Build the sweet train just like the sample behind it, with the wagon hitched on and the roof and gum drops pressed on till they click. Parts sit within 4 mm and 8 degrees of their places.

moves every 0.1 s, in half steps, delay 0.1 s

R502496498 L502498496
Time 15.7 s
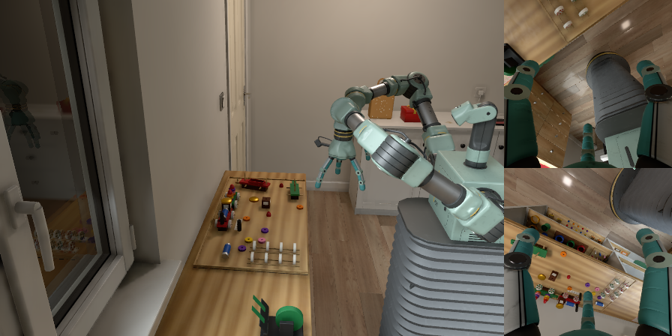C523 R603658651500600500486500401142t500418647i571541647m429541647e670590671 L572647558500600500514500599142t500582647i571459647m429459647e591599491

hold
R504496502
R505494509500500502500 L502498498
R506492517500500504500
R509488525499500506500
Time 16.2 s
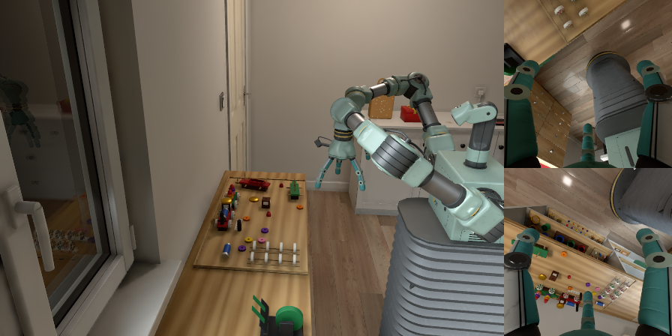C523 R603658653500600499486499401142t500418647i571541647m429541647e671590671 L572647558500600500514500599142t500582647i571459647m429459647e591599491

R512488536499500506500
R515486544499502506500
R518486551499500508500e533510512
R521486557499500508500
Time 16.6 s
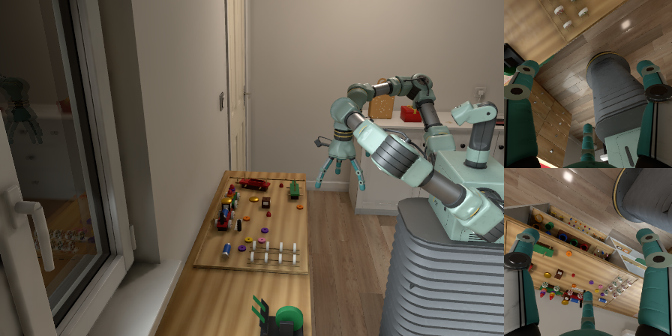C523 R605656660496600499486498401142t500418647i571541647m429541647e676592674 L572647558500600500514500599142t500582647i571459647m429459647e591599491

R526488564499500510500
R530492568497500510500
R535496573497498510500
R537500575497496510500
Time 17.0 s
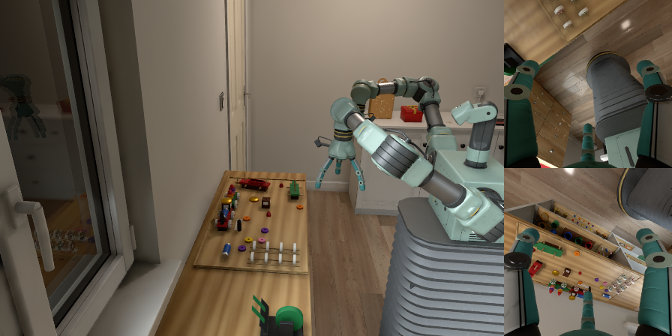C523 R609655671490599496486495401142t500418647i571541647m429541647e685596677 L572647558500600500514500599142t500582647i571459647m429459647e591599491

R539506575497494512500
R541514574495494511500
R541524574493492511500
R541534572493490509500e539564525
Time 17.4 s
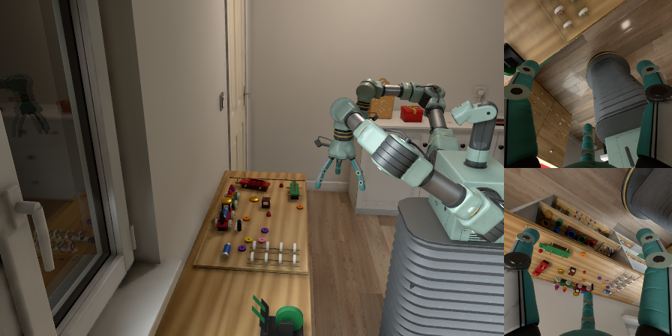C523 R616657685483598492490491401142t500418647i571541647m429541647e695605682 L572647558500600500514500599142t500582647i571459647m429459647e591599491

R538542565493486509500e531574528
R533550559493484509500e523578527
R526558552491480509500e515580526
R519564543491478509500e503582527
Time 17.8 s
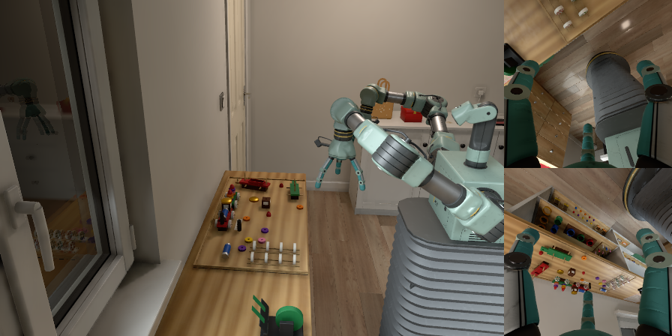C523 R622665698477596485500485401142t500418647i571541647m429541647e702617687 L572647558500600500514500599142t500582647i571459647m429459647e591599491

R508570533491474509500e495586526
R499572524493470509500e483584524
R488572517495466509500e471582523
R479570509495464507500e461578519
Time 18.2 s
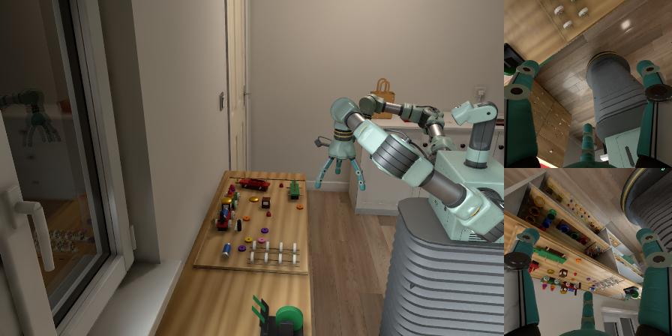C523 R623678704475594475517479404142t500418647i571541647m429541647e702632691 L572647558500600500514500599142t500582647i571459647m429459647e591599491

R468566500497460508500e449570518
R459560493499458508500e439560517
R451552488501456508500e432552512
R445542485503454508500e426546509
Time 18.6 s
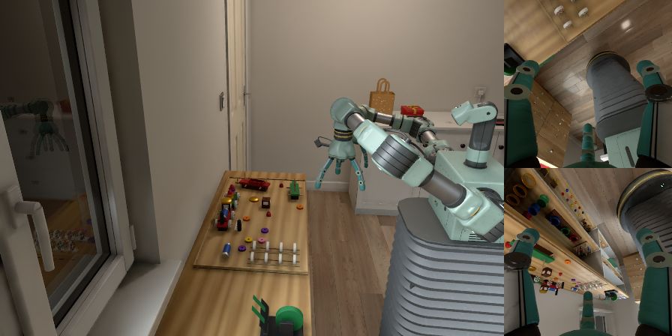C523 R616690704477592467542479412142t500418647i571541647m429541647e695645694 L572647558500600500514500599142t500582647i571459647m429459647e591600491

R444532483507452507500e421534504 Le499500506
R440520482509452507500e419522504
R437508484513452508500e416506498 Le499500506
R439500488513452506500e416496498
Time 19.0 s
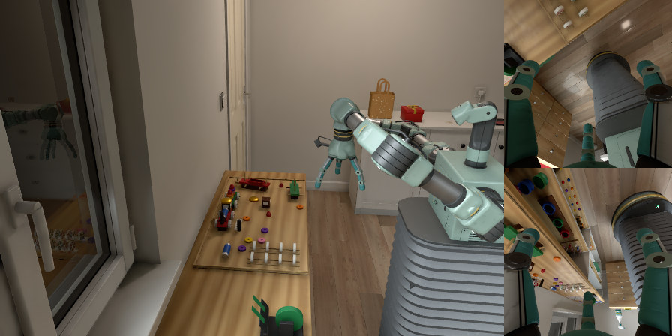C523 R606696702483592464566484427142t500418647i571541647m429541647e683651695 L572647558500600500514500599142t500582647i571459647m429459647e591599491

R453494504518458504500e430486493 Le499500506
R473492523518464504500e446480493 Le501500506
R493490541520470502500e463476493
R506488551520474500500e470474494
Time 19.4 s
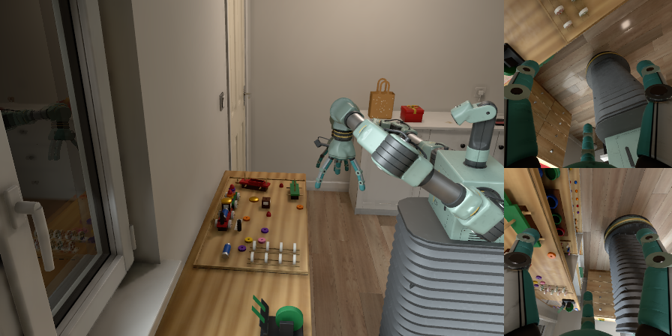C523 R598696704489595470583492445142t500418647i571541647m429541647e670649694 L572647558500600500514500599142t500582647i571459647m429459647e591599491

R509486554520476500500e474470495
R511482554520478500500e478470495
R516478552518480498500e483470494
R518476551519482496500e483474494
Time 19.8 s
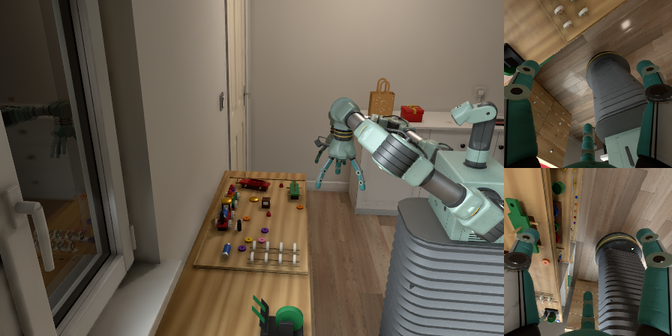C523 R599694714493598480591498458142t500418647i571541647m429541647e667644693 L572647558500600500514500599142t500582647i571459647m429459647e592599491

R520474547517482496500e485476494
R521472545517484496500e485474494
R523472543514486498500e491476495
R523472539514488498500e495478495
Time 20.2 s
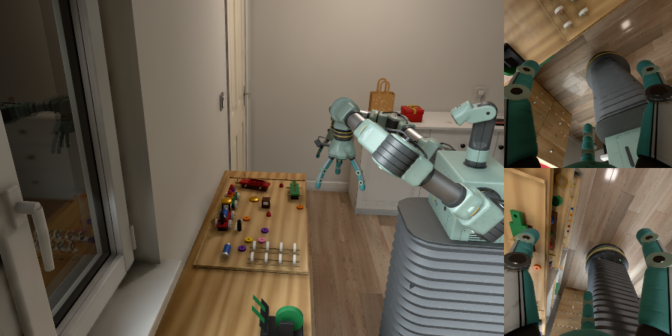C523 R603690723497599490595500468142t500418647i571541647m429541647e665639693 L572647558500600500514500599142t500582647i571459647m429459647e591599491

R522474533512490498500e495478495
R521476529510492497500
R519478525508494497500
R516482518506494497500
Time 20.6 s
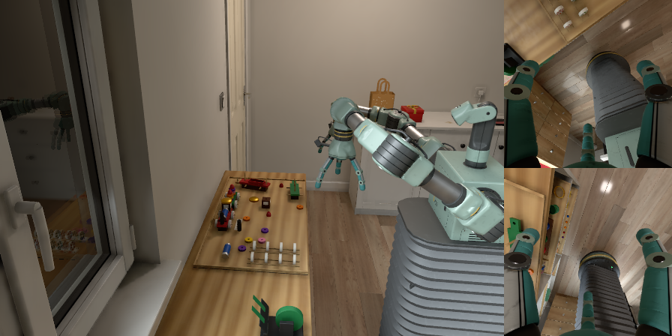C523 R606686730498600497597501474142t500418647i571541647m429541647e666635692 L572647558500600500514500599142t500582647i571459647m429459647e591599491

R512484514
R511488507504496499500
R508492503
hold
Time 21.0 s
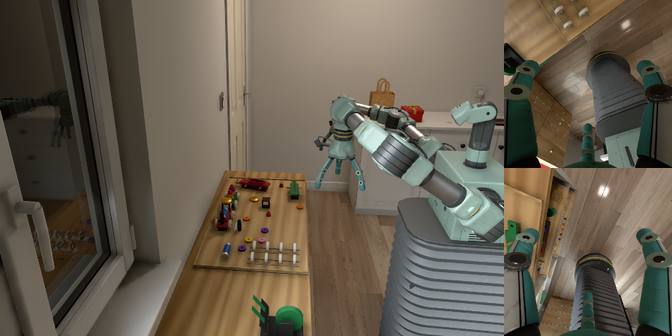C523 R608684733500600500597500477142t500418647i571541647m429541647e665634692 L572647558500600500514500599142t500582647i571459647m429459647e591599491

hold
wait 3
R505494495
R505492493
hold
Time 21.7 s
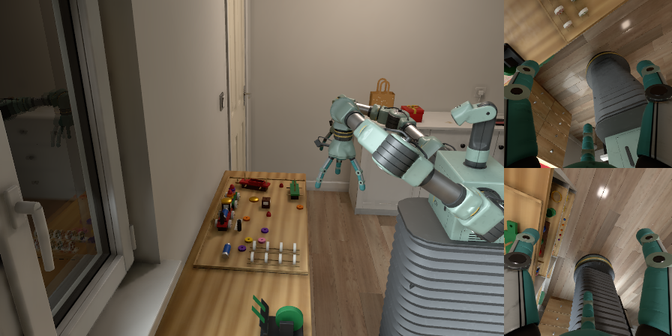C523 R609684733500600500597500477142t500418647i571541647m429541647e666634692 L572647558500600500514500599142t500582647i571459647m429459647e591599491

hold
hold
R504496480t500503500i497498500m503498500 L506498450500486500500
R506496467500502500500t500512500i490494500m510494500 L511498411500476500500
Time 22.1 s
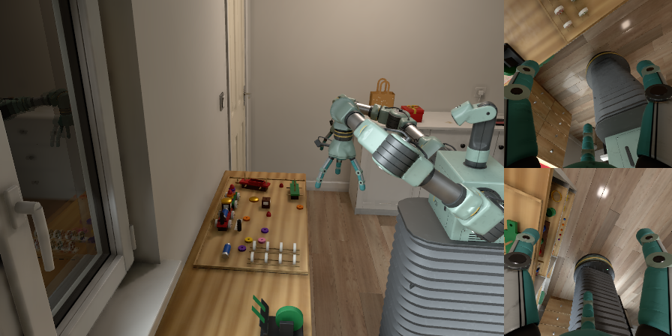C523 R609684733500600500597500477142t500418647i571541647m429541647e666634692 L572647558500600500514500599142t500582647i571459647m429459647e591599491

R508494467i490494500m510494500 L511498413502476500500
Rt500510499i491495499m509495499 L508496451
Rt500507499i491495499m509495499 L504498486500496500500
Rt500505500i490495500m510495500
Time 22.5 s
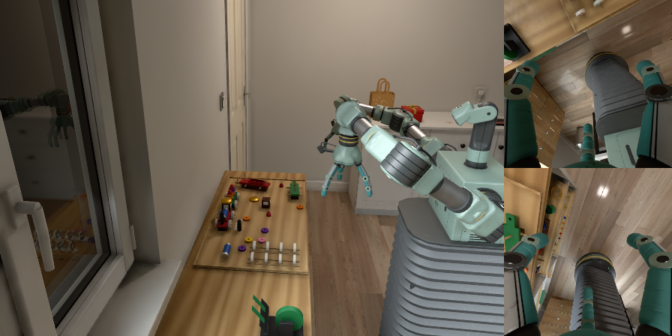C523 R610683728500600500597500476120t500432646i558534647m442534647e670635693 L573647545500600501502499600142t500582647i571459647m429459647e593600478

Rt500505500i489494500m511494500
Rt500506500i489494500m511494500
Rt500508500i490494500m510494500
Rt500509500i496497500m504497500 L503496492
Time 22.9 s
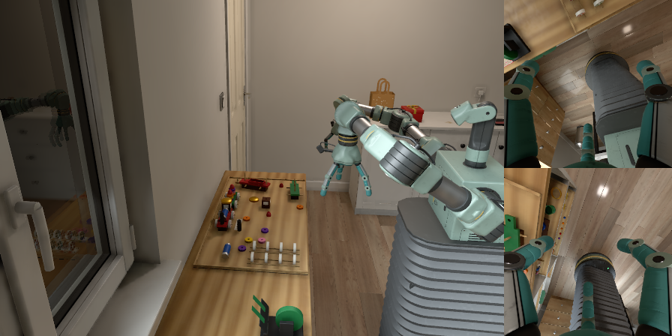C523 R609684729500600500597500476095t500439646i546527646m454527646e670635693 L573647546500600500502500600142t500582647i571459647m429459647e593599479

R503494494t500509500i496497500m504497500 L505494493
Rt500509500i497498500m503498500
Rt500499500i499499500m501499500 L503496494
Rt500499500i497498500m503498500 L502498496
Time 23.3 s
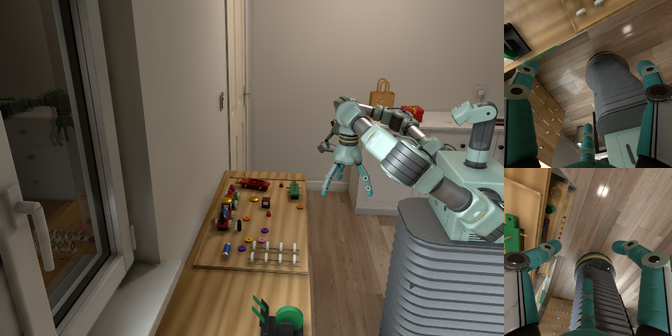C523 R609683728500600500597500476080t500450646i541523647m459523647e670635693 L573647545500600500502500600142t500582647i571459647m429459647e593599478

Rt500501500i499500500m501500500
Ri498499500m502499500
hold
Rt500502500i501500500m499500500 B504497505
Ri499499500m501500500 B513490517
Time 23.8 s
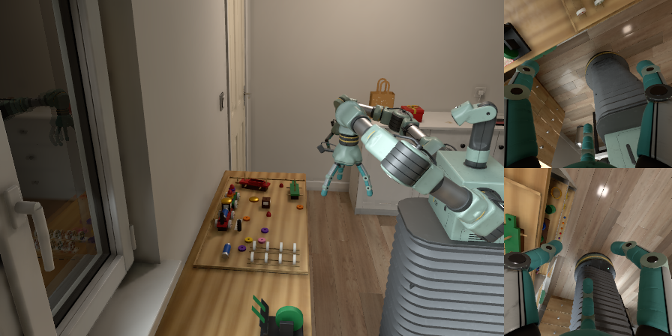C523 R609683728500600500597500476077t500450646i539523647m461523647e670635693 L573647545500600500502500600142t500582647i571459647m429459647e593599478

B525483531
Ri499500500 B536476543
R492504503t500502500i501501500m499500500 B544471552
B550467559
